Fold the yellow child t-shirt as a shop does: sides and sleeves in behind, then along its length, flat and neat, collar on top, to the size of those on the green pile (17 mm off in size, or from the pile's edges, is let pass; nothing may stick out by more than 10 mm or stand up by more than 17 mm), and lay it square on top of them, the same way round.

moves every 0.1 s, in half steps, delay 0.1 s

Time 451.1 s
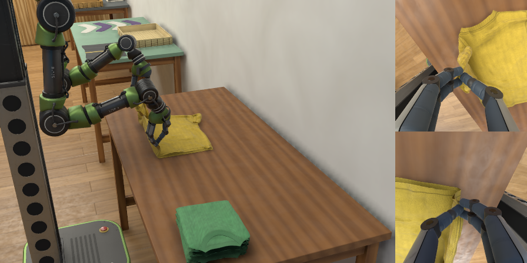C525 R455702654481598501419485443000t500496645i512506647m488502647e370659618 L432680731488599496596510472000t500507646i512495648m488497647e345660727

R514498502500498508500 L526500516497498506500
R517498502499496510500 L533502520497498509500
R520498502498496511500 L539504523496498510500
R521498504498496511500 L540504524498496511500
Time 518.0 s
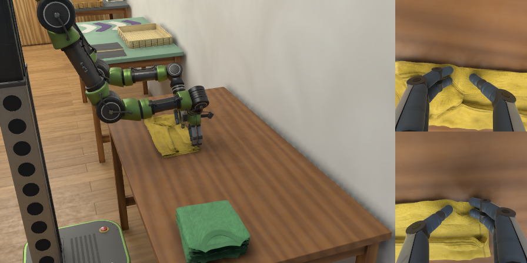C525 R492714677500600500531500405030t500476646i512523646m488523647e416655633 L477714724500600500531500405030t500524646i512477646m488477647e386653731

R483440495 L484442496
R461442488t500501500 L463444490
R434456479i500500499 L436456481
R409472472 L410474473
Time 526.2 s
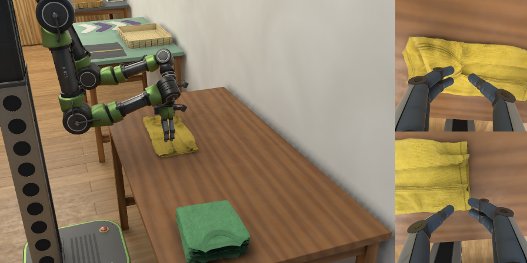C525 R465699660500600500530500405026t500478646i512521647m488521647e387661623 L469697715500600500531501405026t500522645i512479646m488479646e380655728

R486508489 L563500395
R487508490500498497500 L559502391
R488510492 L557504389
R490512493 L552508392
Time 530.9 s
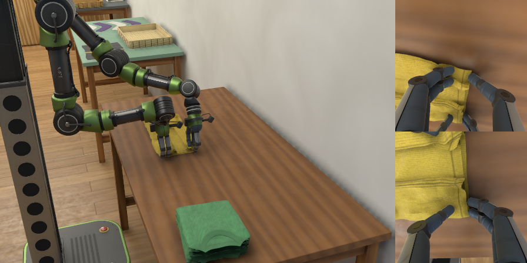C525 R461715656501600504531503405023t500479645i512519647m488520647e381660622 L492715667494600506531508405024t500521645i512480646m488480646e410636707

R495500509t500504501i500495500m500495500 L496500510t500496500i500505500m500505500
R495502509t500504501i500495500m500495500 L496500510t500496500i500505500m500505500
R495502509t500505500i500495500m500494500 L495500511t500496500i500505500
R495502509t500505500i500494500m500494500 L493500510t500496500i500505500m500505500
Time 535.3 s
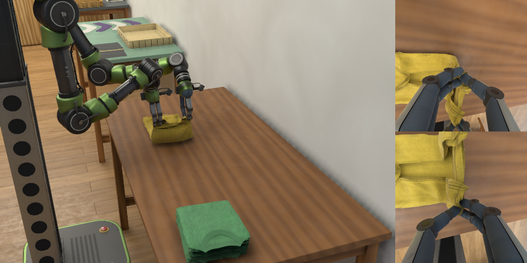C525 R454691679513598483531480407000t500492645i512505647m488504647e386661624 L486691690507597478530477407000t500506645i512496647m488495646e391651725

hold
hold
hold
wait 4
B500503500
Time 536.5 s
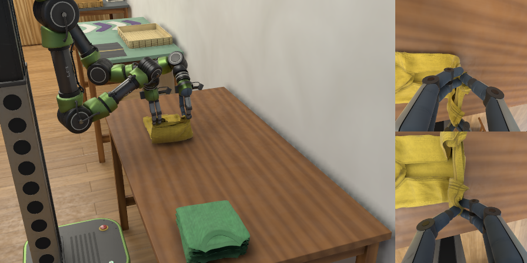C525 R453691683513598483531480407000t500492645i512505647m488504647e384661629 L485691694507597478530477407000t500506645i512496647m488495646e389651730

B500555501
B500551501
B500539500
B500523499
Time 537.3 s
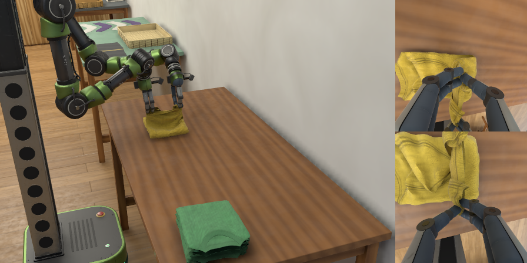C525 R443691711513598483531479407000t500492645i512505647m488504647e375661656 L476691722507597477530476408000t500506645i512496647m488495646e381651757

hold
hold
hold
hold
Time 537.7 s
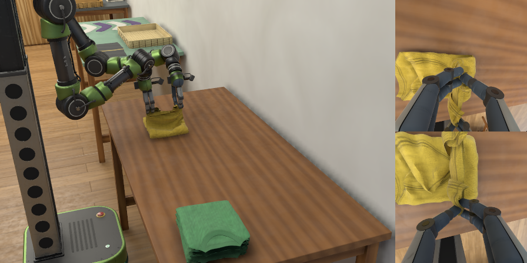C525 R443691711513598482531479407000t500492645i512505647m488504647e376661656 L476691722507597477530476408000t500506645i512496647m488495646e381651757

hold
hold
hold
hold
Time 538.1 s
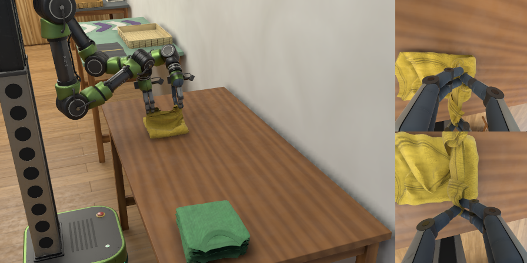C525 R443691711513598483531479407000t500492645i512505647m488504647e376661656 L476691722507597478530476408000t500506645i512496647m488495646e381651757

R495500509499500499500 L496498510497500500500
R493500516497500497500 L493500516496500499500
R491502524493500496500 L494502524493500499500
R488502530491500495500 L492502529491500497500
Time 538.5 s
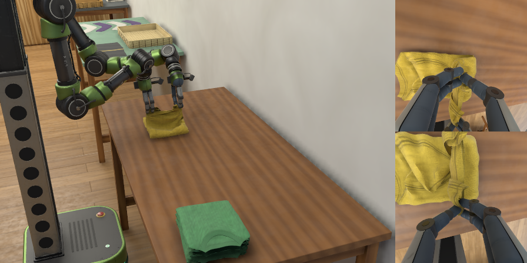C525 R443691712513597482531479407000t500492645i512505647m488504647e376661656 L476691723507597477530475408000t500506645i512496647m488495646e380651757

R487504534491500495500 L491504533490500496500
R487504537491500495500 L490506537489500495500
R487508540489500495500 L490508540487500496500
R486512541489500495500 L490510543487500496500
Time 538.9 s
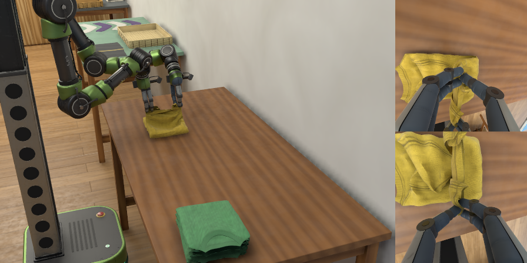C525 R441692718516596476530472409000t500492645i512505647m488504647e378660659 L475692729510595471529469409000t500506645i512496647m488495646e378652760

R486516544489500495500 L489516544487500496500
R486522544486498495500 L489522544486498495500
R486526544486500495500 L489526544486498495500
R484530543486500495500 L490530543486500495500
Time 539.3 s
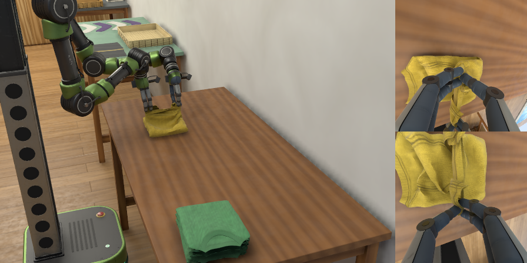C525 R440694724519594470529466411000t500492645i512505647m488504647e380660662 L473694735511593464529463412000t500506645i512496647m488495646e376653763

R487532540487500496500 L490532540486500495500
R487532537487500496500 L490534537487500496500
R488532533489500498500 L490532534490500496500
R490530529490500496500 L491530530490500496500
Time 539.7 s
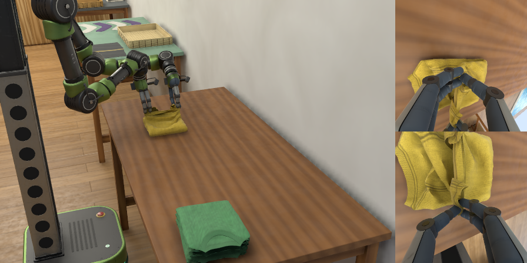C525 R438700731522590462528457414000t500492645i512505647m488504647e383659668 L472700742514589456528454416000t500506645i512496647m488495646e374654766

R491528524493500496500 L492526526491500497500
R492524523494500497500 L494522521491500497500
R492522520496500499500 L495518520
R493518516496500499500 L495516517496500499500
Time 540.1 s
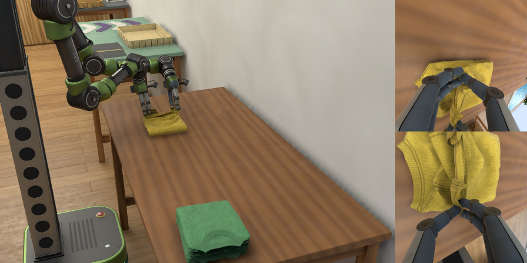C525 R436704735523588458527453416000t500492645i512505647m488504647e384659671 L471704746515586452527450418000t500506645i512496647m488495646e374654767

R493516513 L495514514497500497500
R495514511496498499500 L495512511
L496508507499500499500
hold
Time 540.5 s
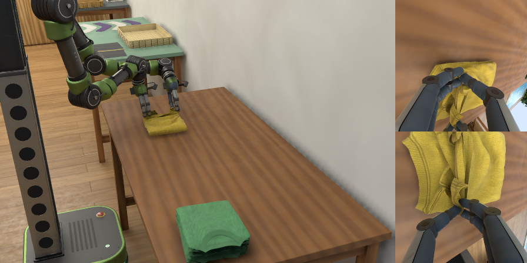C525 R436707738524586455527450418000t500492645i512505647m488504647e385658673 L470707749517585450526447419000t500506645i512496647m488495646e374653769

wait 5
L500498497
hold
hold
hold
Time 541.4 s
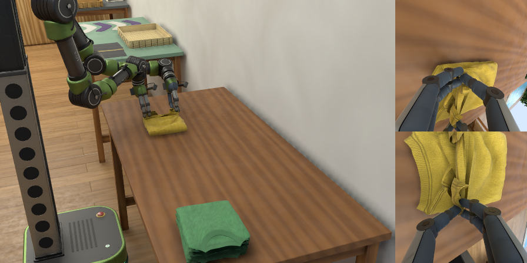C525 R436708738524586455527450418000t500492645i512505647m488504647e385658674 L470707749516585450526447419000t500506645i512496647m488495646e374653769

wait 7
R496500502499502499500 L497500500496500499500
R496500504497502497500 L496500504493500496500
R495500509494502497500 L495498509490500496500
R495498511491500497500 L496498513487500496500
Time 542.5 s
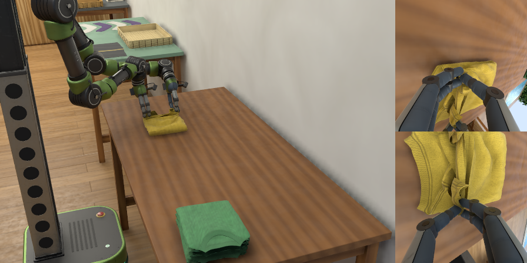C525 R435708739525585454526448419000t500492645i512505647m488504647e385658674 L470707749517583447526444421000t500506645i512496647m488495646e374653769

R493498513490500496500 L495500514486500495500
R495500514490500496500 L493500516484500493500
R495500514490500496500 L493502516484500493500
R493500516489500498500 L495502517486500495500
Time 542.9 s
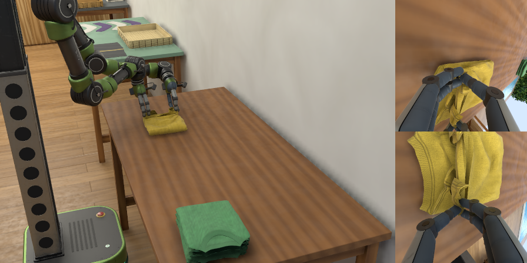C525 R435708741526582449525444421000t500492645i512505647m488504647e385657677 L469707752519578441524438425000t500506645i512496647m488495646e374653771

R492502514489500498500 L495502514486500495500
R493502513489500498500 L495502514487500496500
R495502511490500496500 L495502511489500498500
R496502510493500496500 L496502510491500497500
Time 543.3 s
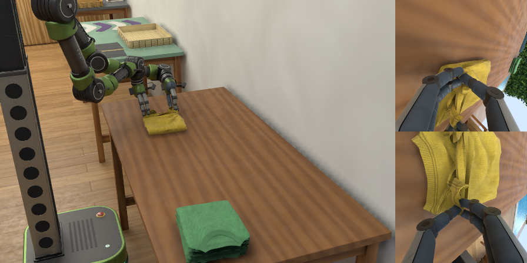C525 R434708743527578444524438426000t500492645i512505647m488504647e387655683 L469708754522572434522431431000t500506645i512496647m488495646e376652774

hold
R499498501499500499500 L499500501
R499498499
hold
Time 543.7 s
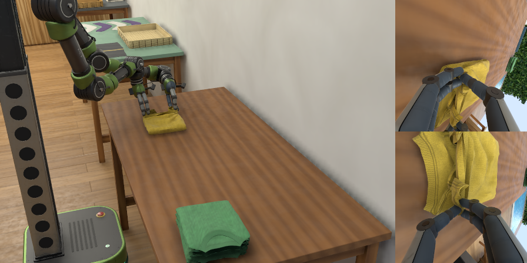C525 R434708744528576442523436427000t500492645i512505647m488504647e387655684 L468708755522571433522429433000t500506645i512496647m488495646e377652774

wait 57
L499498499
R497500500t500510494i500492495m500492495 L497498500t500490494i500509495m500507496
R497500503t500497499i500505499m500506499 L497498503t500504498i500494498m500494499
Rt500484501i500517500m500518500 L496498504t500518500i500482499m500482500
R497498503t500481501i500520500m500521500 Lt500521502i500478501m500479501
R496498504t500483502i500518501m500518501 L497498503t500519502i500481501m500482501
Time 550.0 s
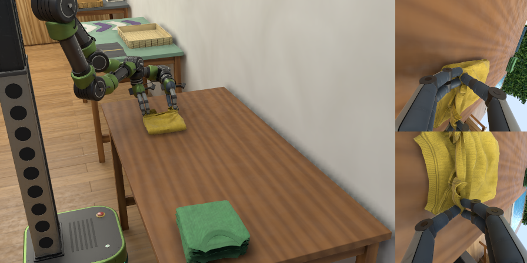C525 R434708745528576442523436427004t500489644i512509646m488509646e387655685 L468708756522571433522429433002t500510643i512492645m488491645e376652774

R497496506t500492500i500510500 L496498504t500509501i500490501m500491501
R496496507i500504500m500504500 L496498507t500503500m500497500
R496496507i500501500m500501500 L496496507
R495496509 L495496509
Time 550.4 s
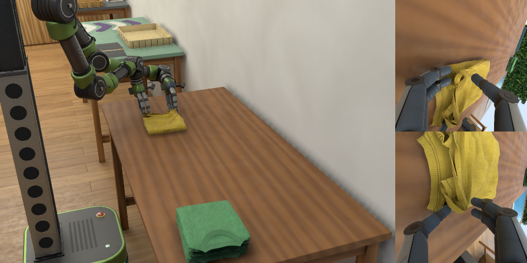C525 R433708746528576442523436427036t500473645i512526647m488526647e387654686 L468708757522571433522429433037t500528646i512474647m488474647e376652775

R496494510 L495494509
R495494511 L495494511
R496492510503500503500 L495492511501500501500
R495490509507500504500 L495490511506500503500
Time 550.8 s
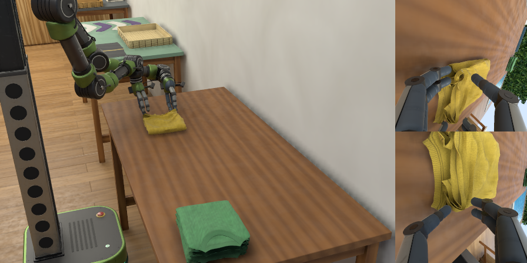C525 R433707748528576442524436427037t500473645i512526647m488526646e388654688 L467707759522571433522429433037t500528646i512474647m488474647e376652776

R496486507511500505500 L495486509509500503500
R496484507516500507500 L495484509513500504500
R496482507519502507500 L495482509514500505500
R496478507522502509500 L495478509519500507500
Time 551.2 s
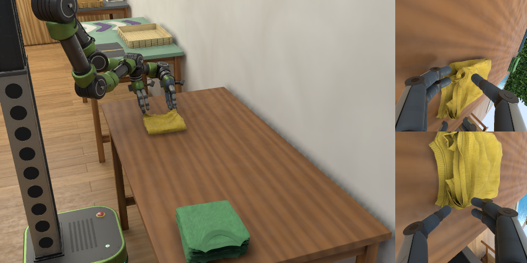C525 R432706750526580446525440424037t500473645i512526647m488526646e388654687 L467706761521573436523432430037t500528646i512474647m488474647e375652775

R497474506526502511500 L496474507524500509500
R499468504532502513500 L496468504531500510500
R500466500536502514500 L499464501539500512500
R501464496539500514500 L497462497543500513500
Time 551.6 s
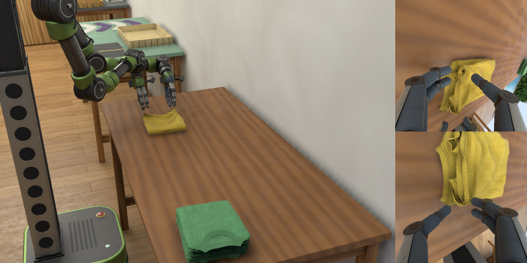C525 R432702751520589460528455415037t500473645i512526647m488526646e387656681 L466702763517583448526445421037t500528646i512474647m488474647e372654773

R504464493539500514500 L498464493544500514500
R505466491539500514500 L498466490544500514500
R505472491534500513500 L501470490543500513500
R505478491532502513500 L500474489539500512500
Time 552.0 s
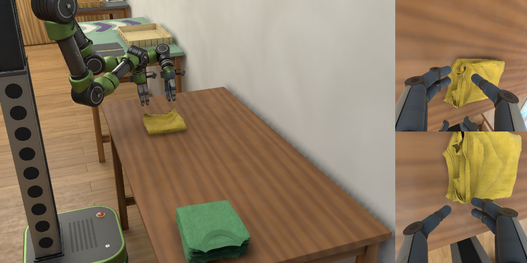C525 R432697751513597477530474408037t500473645i512526647m488526646e386657675 L466697763511594467529465411037t500528646i512474647m488474647e372654770

R505482489526500511500 L501480487534500510500
R505486489524500509500 L500484486530500509500
R504490490520500508500 L500488489526500508500
R504492493516500507500 L500490489521500506500
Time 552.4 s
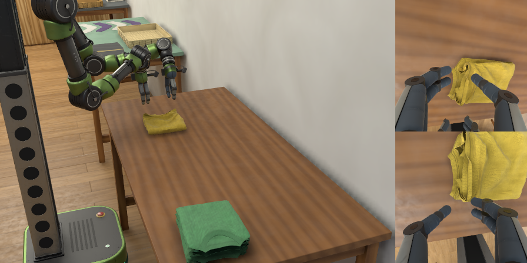C525 R433694750507600493531492405037t500473645i512526647m488526646e385659670 L466694762505599487531486406037t500528646i512474647m488474647e374654767

R503494494510500504500 L498494493514500505500
hold
L499498499
hold
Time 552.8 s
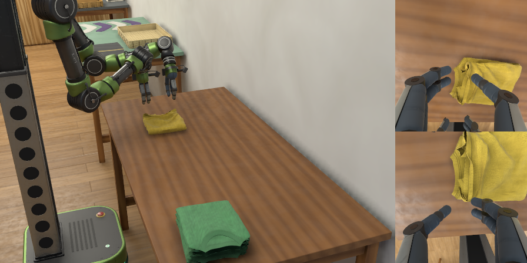C525 R434693749503600501531500405037t500473645i512526647m488526646e384659667 L466693761501600496531496405037t500528646i512474647m488474647e376653765

hold
R498504496504500501500 L498504496504500501500
R500510492506502503500 L500510492509500503500
R501516487510502504500 L501516487513500504500
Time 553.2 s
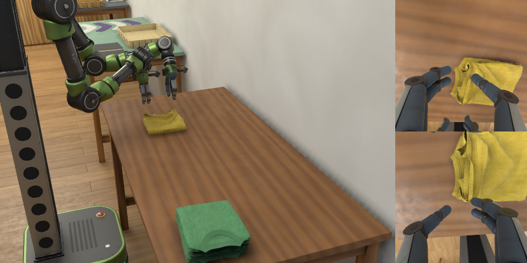C525 R434693749503600502531501405037t500473645i512526647m488526646e384659667 L466694760500600498531498405037t500528646i512474647m488474647e376653765

R501518487513500504500 L501518484516500504500
R502520486514500505500 L501520484517500505500
R502520486514500505500 L501520484517500505500
R502520486513500504500 L500520486516500504500
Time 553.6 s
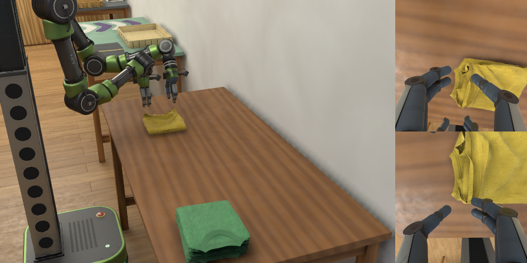C525 R434696748500600509531508405037t500473645i512526647m488526646e382660664 L466696758498600506531506405037t500528646i512474647m488474647e377653763

R501520487511500502500 L500518489513500504500
R500526494 L498524493509500503500
R496534502 L497532497
R493538510 L495538509
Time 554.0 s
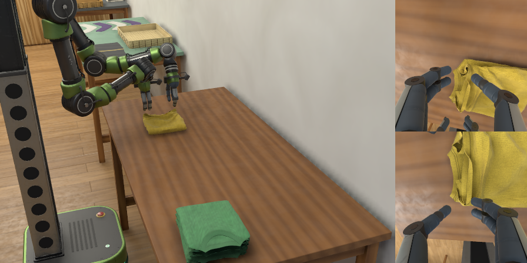C525 R435700746499599514531514406037t500473645i512526647m488526646e380660661 L466700757496599513531514406037t500528646i512474647m488474647e378652762

R491536519 L492536517
R491532524 L491534524
R490530529 L489530526
R488530527 L488530527
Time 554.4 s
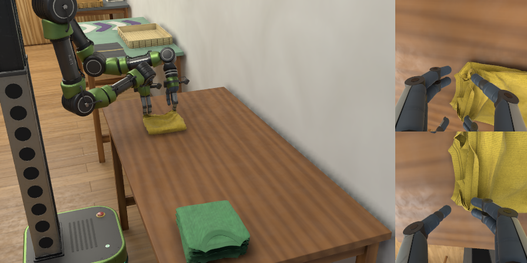C525 R434706749499599514531514406037t500473645i512526647m488526646e380660661 L466706760495599513531514406037t500528646i512474647m488474647e377653762

R489530526 L489528526
R492526523 L492526523
R492524517 L493526519
R495520511 L495522511
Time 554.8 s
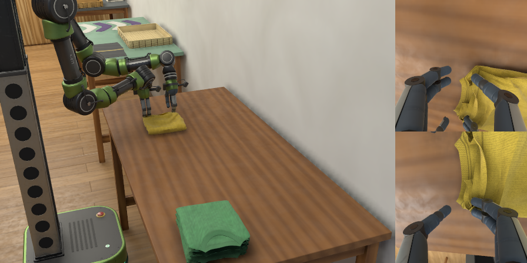C525 R432711753499599514531514406037t500473645i512526647m488526646e381660663 L464711764496599513531514406037t500528646i512474647m488474647e375653763

R495518506 L496516507
L496510502
R497504500 L497502500
R497496500 L497492500
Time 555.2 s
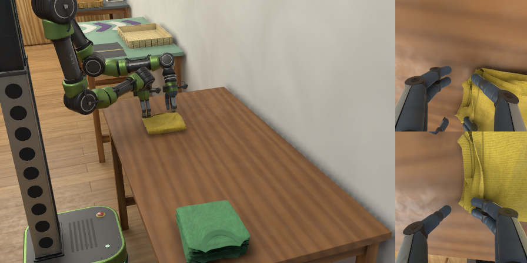C525 R432713755499599514531514406036t500473645i512526646m488526646e382660664 L464714765496599513531514406037t500528645i512474647m488474647e375653764

R499486501i500499500 L497482503
R497470503 L497468503
R499456501 L499454501
R500444494 L500442494
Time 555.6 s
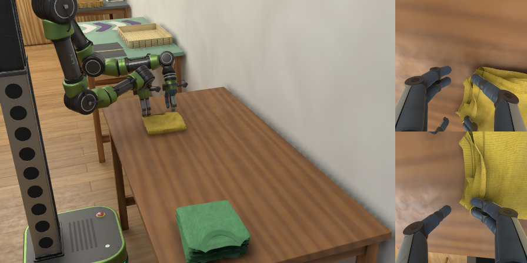C525 R432710755499599514531514406036t500473645i512526646m488526646e382660664 L464710765496599513531514406036t500527645i512474647m488474647e375654764

R501440487 L502440489
R501454487 L501454487
hold
hold
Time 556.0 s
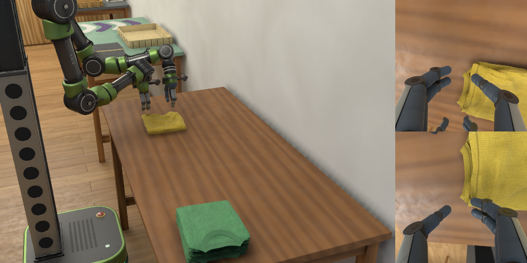C525 R432702754499599515531514406036t500473645i512526646m488526646e382660664 L464702764496599513531514406036t500527645i512474647m488474647e375653764

hold
hold
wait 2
R501496487499500499500 L501496484499500501500
R505492477497500497500 L503492467496500502500
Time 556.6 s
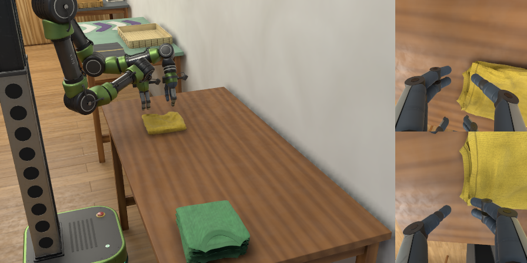C525 R432702754499599514531514406036t500473645i512526646m488526646e382660664 L464702764496599513531514406036t500527645i512474647m488474647e375653764

R506490464496500496500 L507490449
R509488456496500496500 L508488436494500503500
R511488447494500495500 L510488425492498503500
R514488439494502495500 L510488413490498505500
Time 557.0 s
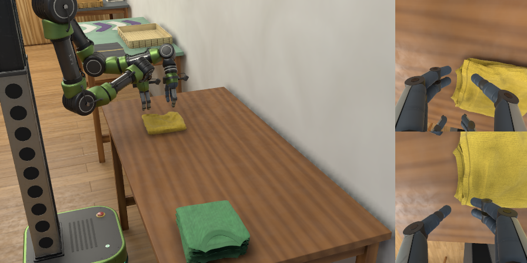C525 R433701749501599513531512406036t500473645i512526646m488526646e381660662 L465701757495599511531512406036t500527645i512474647m488474647e377653762

R516492427493502493500 L511490401490498505500
R519494419493500493500 L512494388489500506500
R521500407493500493500 L515498374487500507500
R524504399494500492500 L513504364489500509500
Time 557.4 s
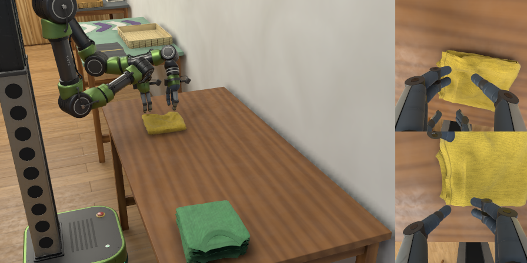C525 R436699738504599509530508405036t500473645i512526646m488526646e377660658 L467699742492599506531508405036t500527645i512474647m488474647e380651758

R525512397496500493500 L513510364489500509500
R524514402496500493500 L509514371489500509500
R520518417494500495500 L508518389490500507500
R515522434494500495500 L507520411492500506500
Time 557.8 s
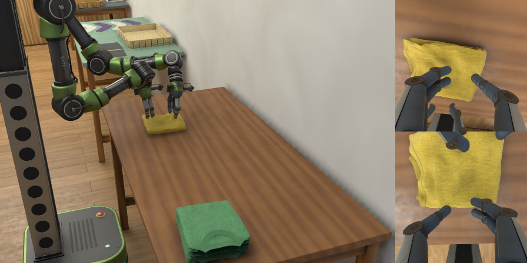C525 R440701722508599507531504405036t500473645i512526646m488526646e371661653 L470701720486599500531504405036t500527645i512474647m488474647e386648751

R510524454 L505522436493498504500
R506524470496500496500 L503522456494498503500
R502522483 L501522476
R500520492 L500520486496500502500
